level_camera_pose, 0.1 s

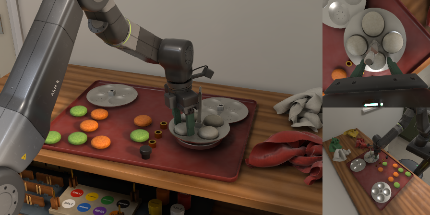R 60 641 1093, 10 99 4, 47 -1 -88, 63. Base. Camera 702, 0 47 88, 100 1 0
R515660523510599504547499412063 B500500500

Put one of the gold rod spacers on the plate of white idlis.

R514657524512599505543499410060
